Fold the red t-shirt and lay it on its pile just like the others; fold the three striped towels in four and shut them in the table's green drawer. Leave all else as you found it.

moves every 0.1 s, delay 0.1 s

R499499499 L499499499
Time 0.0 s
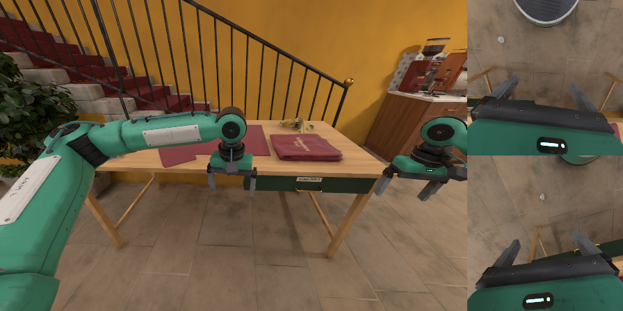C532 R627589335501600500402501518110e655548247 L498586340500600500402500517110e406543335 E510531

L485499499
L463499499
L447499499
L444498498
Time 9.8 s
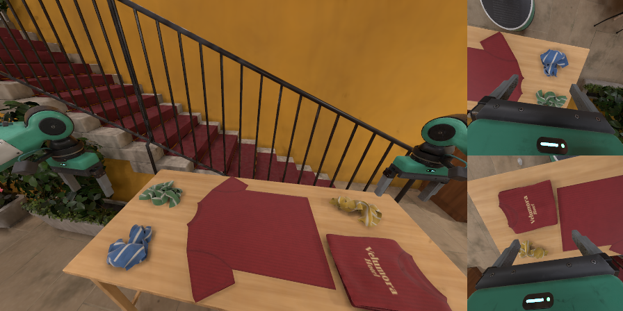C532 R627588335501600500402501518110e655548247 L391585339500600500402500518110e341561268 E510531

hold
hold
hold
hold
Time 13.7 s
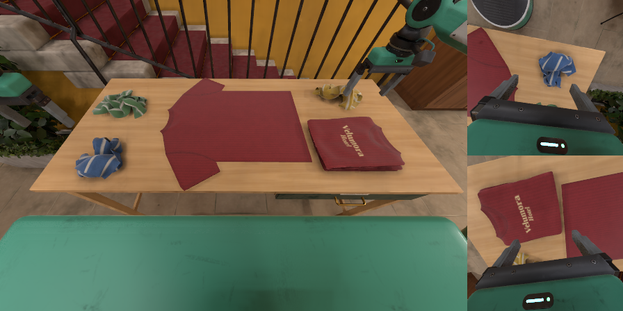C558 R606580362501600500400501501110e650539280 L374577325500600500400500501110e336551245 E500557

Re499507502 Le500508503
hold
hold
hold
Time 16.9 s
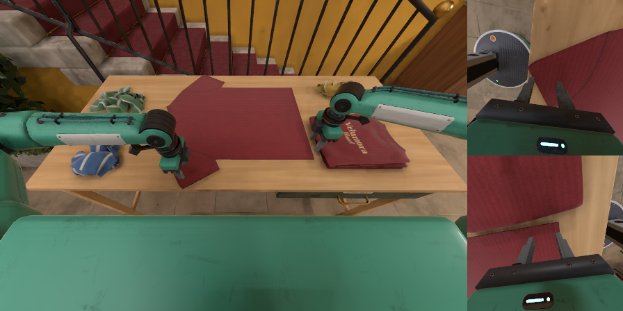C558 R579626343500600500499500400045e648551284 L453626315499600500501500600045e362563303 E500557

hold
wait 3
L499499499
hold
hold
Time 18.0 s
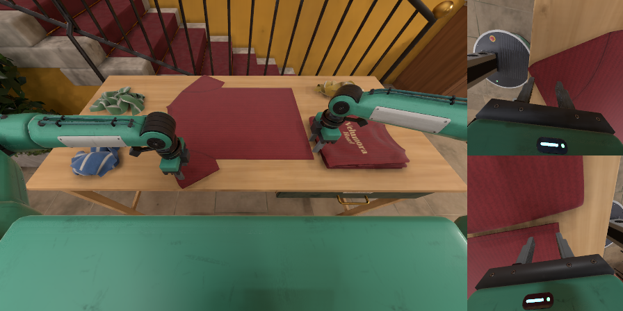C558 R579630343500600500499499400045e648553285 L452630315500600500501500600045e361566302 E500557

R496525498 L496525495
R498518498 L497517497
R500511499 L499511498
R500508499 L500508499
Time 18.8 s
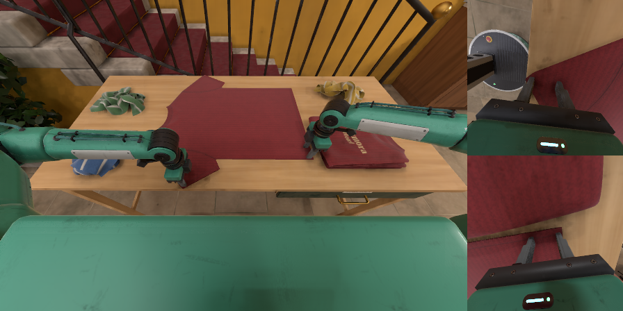C558 R578639344500600501499501400045e647557287 L451640314500600500501500600045e361571301 E500557

R500506499499500500492 L500503500500500500492
R500504499499500500490 L500503500500500500490
R500504498499500500490 L500503499499500500493
hold
hold
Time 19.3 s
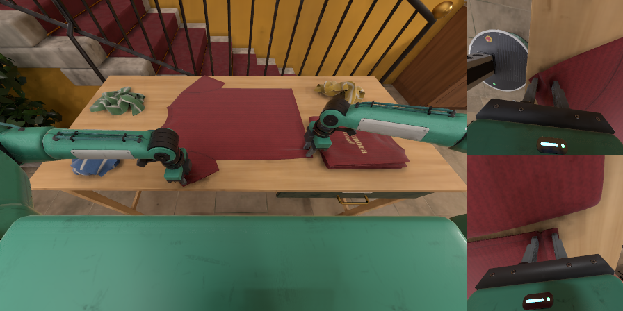C558 R578639343500600501499501400030e647557287 L451640314500600500501500600031e361571301 E500557

R500504498499500500493 L500503499500500500492
hold
R500504498499500500492 L499503499500499500492
hold
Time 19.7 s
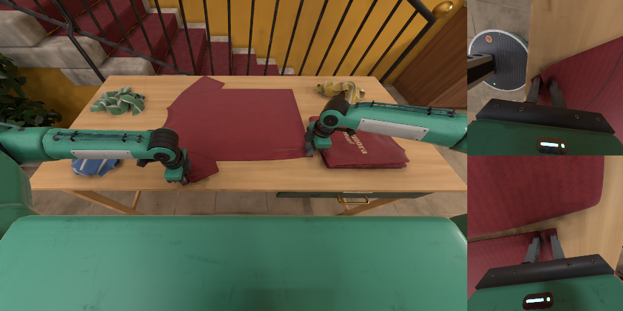C558 R578639343500600501499501400016e647557287 L451640314500600500501500600016e361571301 E500557

R500504498499500500493 L500503499499500500493
hold
L500503499500500500495
R501504498499500500495
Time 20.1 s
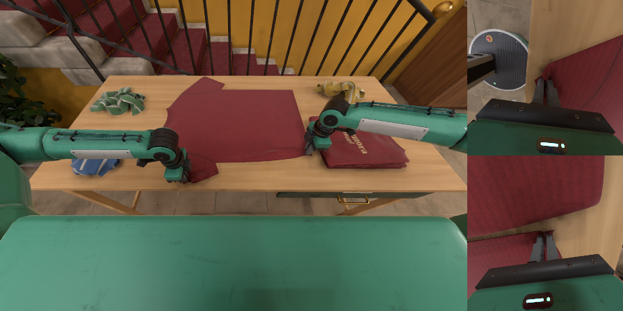C558 R578639343500600501499501400008e647557287 L451640314500600500501500600004e361571301 E500557

hold
hold
hold
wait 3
R501501498 L499494501
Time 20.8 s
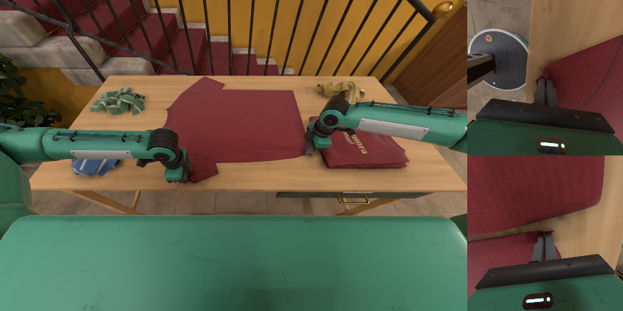C558 R578639343500600500499500400004e647557287 L451640314500600500501500600004e361571301 E500557

R501497499 L499485502e500490502
R501494499e499495502 L500479503e500486503
R500491499 L501478503
R499490500 L500479503
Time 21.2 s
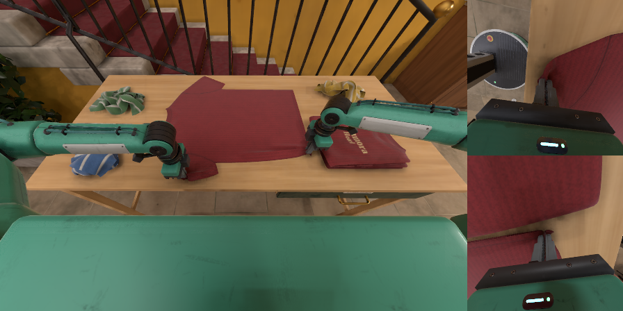C558 R578637343500600500499500400004e647556286 L451633315500600500501500600004e360567300 E500557

R500491500 L499479503
R500491500 L500479503
R500491500 L500481503
L500488502
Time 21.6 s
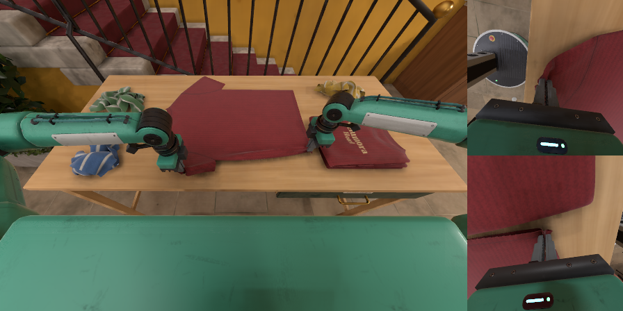C558 R578633343500600500499500400004e647554286 L451624317500600500501500600004e360563301 E500557

hold
hold
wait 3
R499498499 L500499498
hold
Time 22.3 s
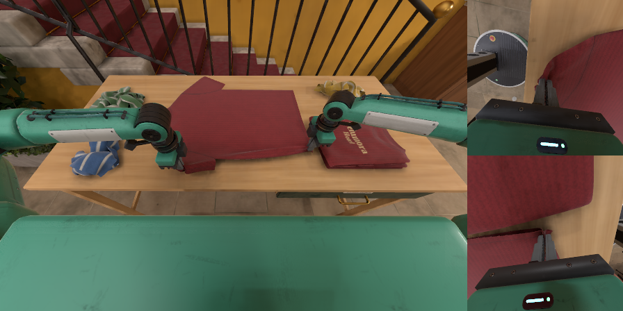C558 R578633344500600500499500400004e647554286 L451622317500600500501500600004e360561301 E500557

hold
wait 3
B492500500
B478500500
B463500500
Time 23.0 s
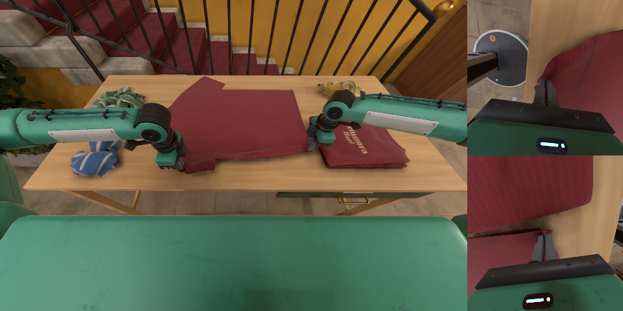C559 R577633343500600499499499400004e647554285 L451623317500600500501500600004e360561300 E500557

R500496494 B452500500
B448500501
B452500501
B461500500
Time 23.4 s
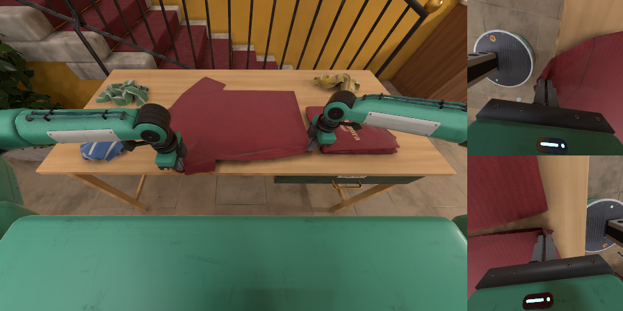C558 R578632343500600500499500400004e648554286 L451622317500600501501499600004e360561302 E500557

B475500500
hold
hold
hold
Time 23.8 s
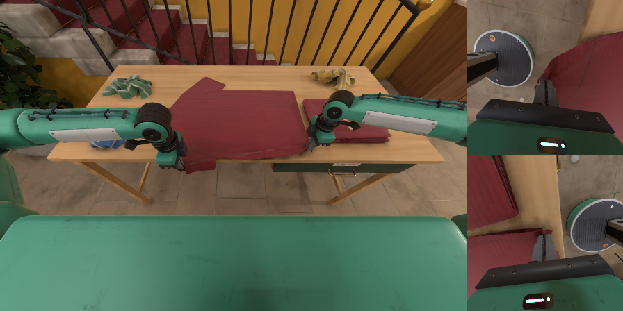C558 R578632345500600500499500400004e647554288 L451622318500600500501500600004e360561303 E500557

hold
hold
R500498497
hold
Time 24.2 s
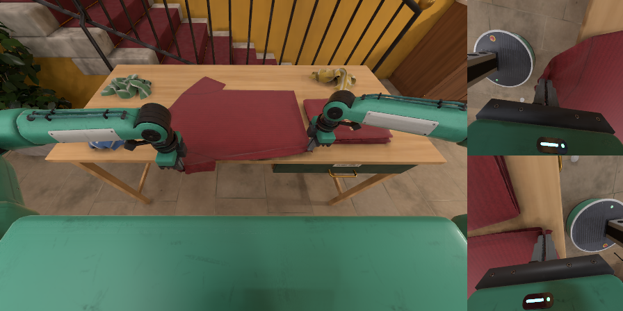C558 R578632343500600500499500400004e647554286 L451622317500600500501500600004e360561301 E500557

hold
hold
hold
hold
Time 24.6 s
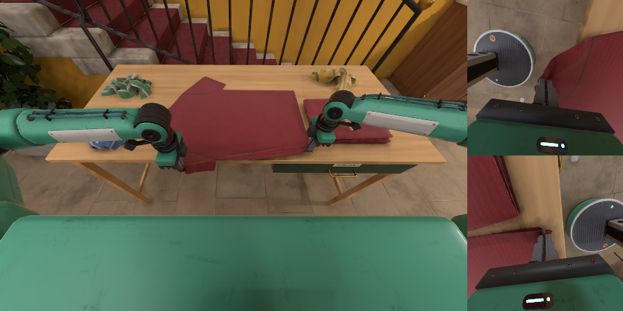C558 R578633343500600500499500400004e647554286 L451622317500600500501500600004e360561301 E500557

hold
hold
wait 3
R499495500498500500500 L500488508498500500500
R499491502496500500500 L499476517497500500500
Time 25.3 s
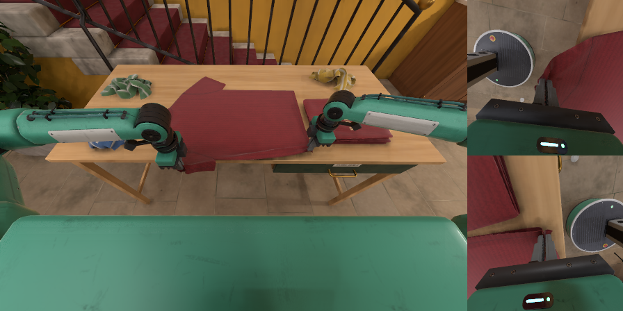C558 R578632343500600499499499400004e647554286 L451622317500600499501501600004e360561301 E500557

R500490505495500500500 L499472521496500500500
R500491506495500500500 L500473521496501500500
R500491506495500500500 L500475523496501501500
R500492506495500500500 L500477525496500501500
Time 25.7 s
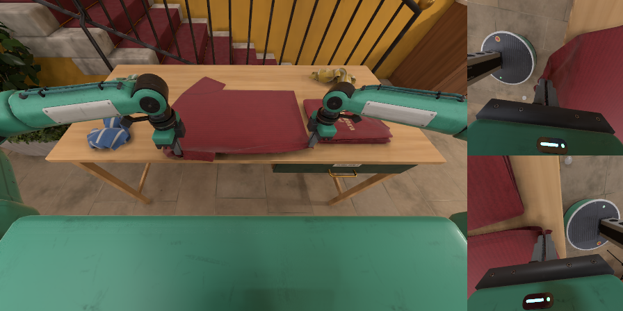C558 R578629346500600492499492400004e646553289 L451610327500600494501506600004e362556304 E500557

R500493507495500500500 L500479527496500500500
R499493508495500500500 L500481529496500500500
R499494508495500500500 L500484530496500500500e514492513
R500495509496500500500 L500487531496500500500e514492513
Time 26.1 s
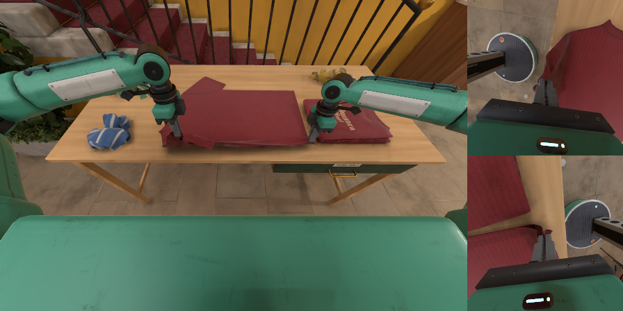C558 R578626349500599484499484401004e643552293 L451602340500599487501513599004e366553308 E500557

R500496509496500500500 L500489532496500500500
R500496509495501500500 L500492533497500500500
R500497509495500500500 L500495533497500500500
R499498509495500500500 L500497533497500500500
